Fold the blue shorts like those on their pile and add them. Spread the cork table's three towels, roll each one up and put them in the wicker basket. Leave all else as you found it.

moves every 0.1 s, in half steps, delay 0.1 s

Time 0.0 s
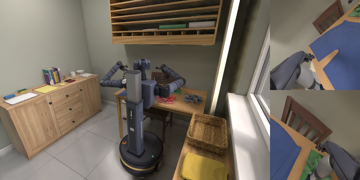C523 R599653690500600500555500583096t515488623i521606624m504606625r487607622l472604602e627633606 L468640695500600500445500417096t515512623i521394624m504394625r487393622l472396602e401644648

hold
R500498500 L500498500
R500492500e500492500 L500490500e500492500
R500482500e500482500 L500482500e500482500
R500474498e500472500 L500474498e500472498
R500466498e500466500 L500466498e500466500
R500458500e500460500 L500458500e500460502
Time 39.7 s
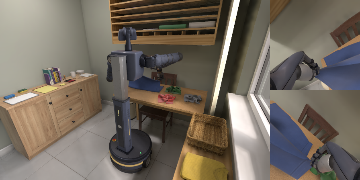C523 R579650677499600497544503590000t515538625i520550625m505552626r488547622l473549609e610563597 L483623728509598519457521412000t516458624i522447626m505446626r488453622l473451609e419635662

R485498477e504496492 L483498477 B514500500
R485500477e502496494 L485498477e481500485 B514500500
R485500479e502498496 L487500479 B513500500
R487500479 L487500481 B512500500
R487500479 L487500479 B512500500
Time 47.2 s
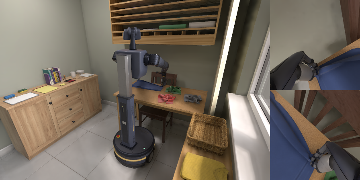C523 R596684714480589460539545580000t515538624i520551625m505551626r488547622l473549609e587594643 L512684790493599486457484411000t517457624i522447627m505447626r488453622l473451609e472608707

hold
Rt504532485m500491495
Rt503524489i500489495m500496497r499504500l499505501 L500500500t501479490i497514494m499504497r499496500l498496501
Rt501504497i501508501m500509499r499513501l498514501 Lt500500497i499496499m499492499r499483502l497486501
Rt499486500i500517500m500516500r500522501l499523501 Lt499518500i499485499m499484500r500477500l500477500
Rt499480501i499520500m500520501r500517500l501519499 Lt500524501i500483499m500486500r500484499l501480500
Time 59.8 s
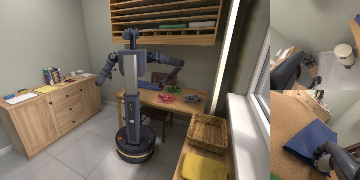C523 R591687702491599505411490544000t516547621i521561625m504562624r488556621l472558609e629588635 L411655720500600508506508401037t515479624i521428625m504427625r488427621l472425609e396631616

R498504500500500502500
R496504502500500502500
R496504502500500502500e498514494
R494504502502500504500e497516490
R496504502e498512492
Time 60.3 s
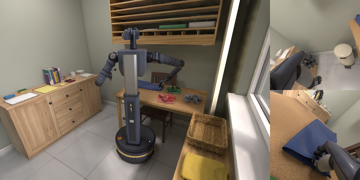C523 R590687702489599505411488544000t515547621i520561625m504561624r488557621l472559609e629590634 L411655720500600508506508401037t515479624i521428625m504427625r488427621l472425609e396631616

R494504502502500504500
R494502502502500504500
R494502502502500506500
R494502502502500506500
R494502502502500508500e496518492
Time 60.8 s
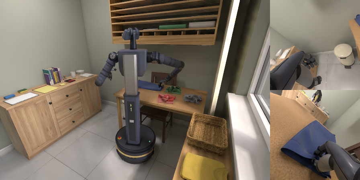C523 R589687703485599508412483544000t515547621i520561625m504561624r488557621l472559609e628592633 L411655720500600508506508401037t515479624i521428625m504427625r488427621l472425609e396631617

R494502502504500510500e493524488
R496504500504500510500
R496502502504500510500
hold
hold
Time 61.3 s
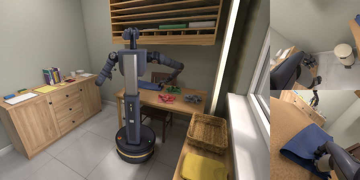C523 R588687703477597511413474543000t515547621i520561625m504561624r488557621l472559609e627597631 L411655720500600508506508401037t515479624i521428625m504427625r488427621l472425609e396631616

hold
R498490500500500498500
R496478500498500494500e508488492
R496474502496500492500e508486492
R496474502496500492500e508484496
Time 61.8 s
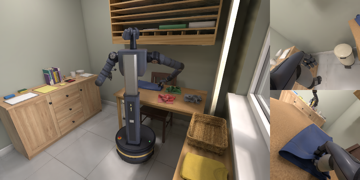C523 R587685703478597511413476543000t515547621i520561625m504561624r488557621l472559609e628595630 L411655720500600508506508401037t515479624i521428625m504427625r488427621l472425609e396631616

R496474502496500492500
R496474502496500492500
R496472502498500492500
R496474502498500492500
hold
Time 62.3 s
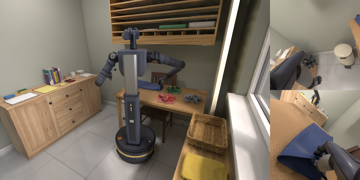C523 R586678704486599507411484544000t515547621i520561625m504560624r488557621l472559609e630590629 L411655720500600508506508401037t515479624i521428625m504427625r488427621l472425609e396631616

R498496500
hold
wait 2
R500500500
R502512498
R502524498500500502500
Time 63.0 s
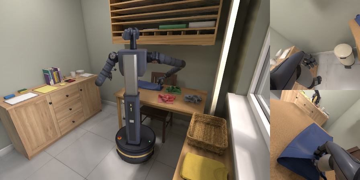C523 R586676704487599507411486544000t515547621i520561625m504560624r488557621l472559609e630589629 L411655720500600508506508401037t515479624i521428625m504427625r488427621l472425609e396631617

R502528496500500504500
R502528496
R502528496502500502500
R502528496502500502500
R500516498
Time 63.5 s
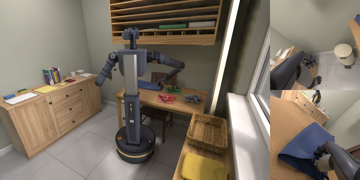C523 R587683703485599507412484544000t515547621i520561625m504560624r488557621l472559609e629593630 L411655720500600508506508401037t515479624i521428625m504427625r488427621l472425609e396631617

R500506500
hold
hold
hold
R504500500t503518490i500486495m501495498r500501500
R508498498t501504497i501495498m501502500r500507501l500507501
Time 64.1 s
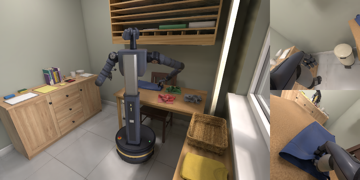C523 R587685703485599508412483544000t515547621i520561625m504560624r488557621l472559609e628595630 L411655720500600508506508401037t515479624i521428625m504427625r488427621l472425609e396631616

R510498497t500481503i501509501m500512501r500512501l498516501
R510500497500500498500t499469503i501517501m500517501r500516500l500515501
R510500499t499468503i500518501m500515501l500514499
R508498500498500498500t500482501i500510500r500510499l502508499
R508498500t500494500r500506500l501505499
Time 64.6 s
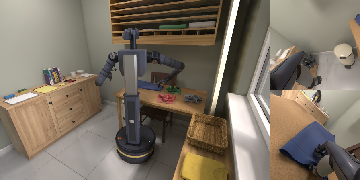C523 R589685702486599508411484544040t515521624i521576626m504576625r488573622l472576610e628595629 L411655720500600508506508401037t515479624i521428625m504427625r488427621l472425609e396631616

R510498497
R510498497500500498500
R508500498
R508500500
R510500499
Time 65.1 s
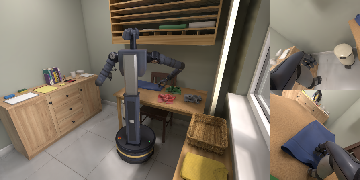C523 R591685702487599507411485544049t515515624i521579625m504579625r488579622l472581609e629594629 L411655720500600508506508401037t515479624i521428625m504427625r488427621l472425609e396631616

R510498499498500498500
R508498498
R508498498
R508500498500500498500e502492504
R504502500
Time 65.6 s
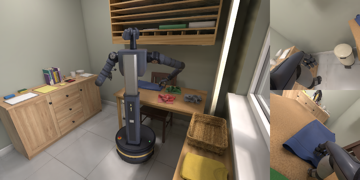C523 R594685701488599506411487544049t515515624i521579625m504579625r488579622l472581609e629593629 L411655720500600508506508401037t515479624i521428625m504427625r488427621l472425609e396631616

R498506502
R496508502
R496508502
R496508502
R494506502
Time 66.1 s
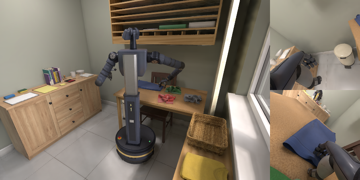C523 R594686702489599506411487544049t515515624i521579625m504579625r488579622l472581609e629593630 L411655720500600508506508401037t515479624i521428625m504427625r488427621l472425609e396631616

R496506500t500501500
hold
Rt500503500
hold
Rt500506500i500496500m500496500r500496500l500495500
R494506500500500504500t500513500i500488500m500488500r500488500l500487500
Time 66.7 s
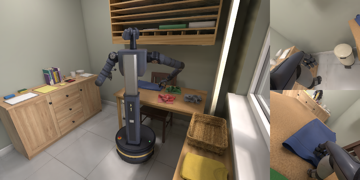C523 R594686702489599506411488544050t515513624i521579625m504579625r488579622l472581609e629594630 L411655720500600508506508401037t515479624i521428625m504427625r488427621l472425609e396631616

R492506502i500488500m500488500r500488500l500487500
R492506502502500504500t500512500i500494500m500493500r500494500l500495500
R492506502502500506500t500504500i500495500m500495500r500496500l500497500
R494504502502500506500t500503500
R494506502502498506500t500504500
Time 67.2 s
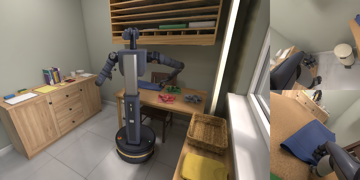C523 R592686703487599507411485544027t515525625i521567626m504567625r488567622l472569609e628595630 L411655720500600508506508401037t515479624i521428625m504427625r488427621l472425609e396631616

R492506502504500506500t501512497i500494498m500497498r500494500l500494500
R492506502504500508500t502522494i499489497m500494498r500494500l500494500
R492506502504500508500t502521493i499489496m500494498r500494500l500495500
R494502502502500508500t501511496i500494498m500496499
R496502500502500506500t500503499i500497499m500498500r500497500l500497500
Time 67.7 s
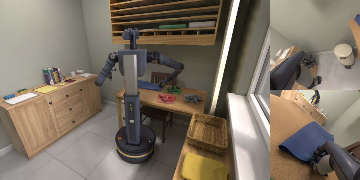C523 R590687704481598510412479543005t516539621i520557624m504560624r488559622l472561609e627597630 L411655720500600508506508401037t515479624i521428625m504427625r488427621l472425609e396631616

Rt500498501i500499500m500500501
Rt500496502i500500501m500501501
Rt500496502r500499499
Rt500497502i500501501r500498499l500499500
Rt500498501l500498500
Rt500501500i500499500m500500501
R498502500t501510497i500494498m500497500r500499500
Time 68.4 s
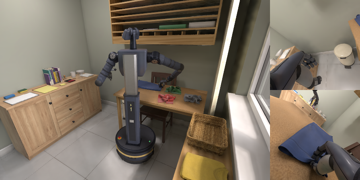C523 R590687704479597511413476543008t515535623i521558625m504559624r488555621l472557609e627598630 L411655720500600508506508401037t515479624i521428625m504427625r488427621l472425609e396631616

R496504500t502520492i500489496m500494498
R496504500t503526488i499486494m500492497r500498500l501499500
R496504500
R494506500t504521490i499486495l500499500
Rl500499500
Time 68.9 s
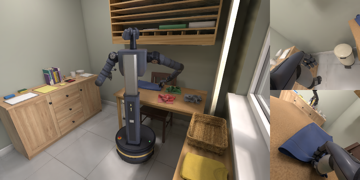C523 R589687704479597511413476543000t514541621i520556624m504556624r488553621l473556609e627598630 L411655720500600508506508401037t515479624i521428625m504427625r488427621l472425609e396631616

R496506500t504522490i500485494m500494498r500499500l500499500
Ri500484494m500493498r500498500l500498500
hold
Rt504523490m501493497
Ri500484493m501493497r500499500l500499500
Ri500483493
R498506498t504524489m501492497r500499500l500499500
R496498498498498498500r500499500
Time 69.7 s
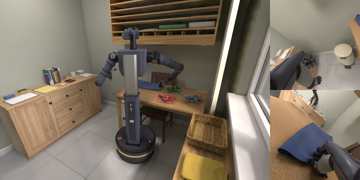C523 R589686705479597511413476543000t515541622i521556625m504555625r487551621l472553609e627598630 L411655720500600508506508401037t515479624i521428625m504427625r488427621l472425609e396631616

R494488498498498496500l500499500
R494482498498500496500r500499500
R496478500498500496500t503525488i498482493m500491496r500499500
R494476502498500496500
R496476502498500496500r500499500l500499500
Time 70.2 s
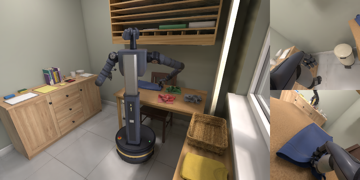C523 R588682705482598509412479543000t515541622i522556626m504555625r487550621l472552609e628595630 L411655720500600508506508401037t515479624i521428625m504427625r488427621l472425609e396631616

R496476504498500496500i498482492r500499500
R494478502498500496500
R496486502r500499500
Rm501491496
hold
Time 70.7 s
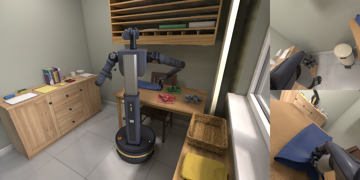C523 R587677705485598508412483543000t516543622i526555626m504554625r487549622l472551609e630591629 L411655720500600508506508401037t515479624i521428625m504427625r488427621l472425609e396631616

Rt503524488l500499500
Ri493483493
R502512498e498500506
R502524498
R502530500t504524488i500479491
R500528500r500499500 L500500500
R500516500
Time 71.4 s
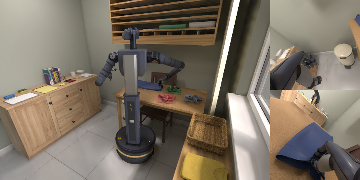C523 R587682705484598508412483543000t516544622i518558626m504552625r487548622l472550609e629593631 L411655720500600508506508401037t515479624i521428625m504427625r488427621l472425609e396631616

R500506500
hold
hold
R502500500t502523489i501479492r500501500
Rt501509496i502491496m500504500r499510502l497509503
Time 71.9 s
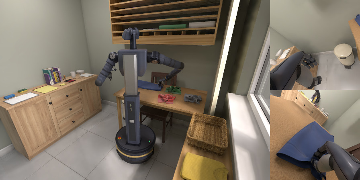C523 R587684705484598508412483543000t516544622i518557626m504552624r487548622l472550609e628594631 L411655720500600508506508401037t515479624i521428625m504427625r488427621l472425609e396631616

R504500498t499481503i503514500m500523502r498528503l498524503
R504500498500500502500t499463503i503527500m500534502r499537501l501533500
R504500498t498458502i501532499m500528501r500526499l502528498
R502500498t499474499r502512498
R504498498t500490499i500508499m500508499r502508498l501510497
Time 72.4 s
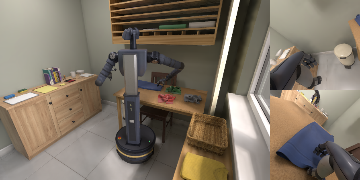C523 R588684705484598508412482543063t515508625i521586626m504585626r486584623l471585610e628595631 L411655720500600508506508401037t515479624i521428625m504427625r488427621l472425609e396631616

R504498498
R504500498502500502500m500503499
R504500498l501501500
hold
R504498500
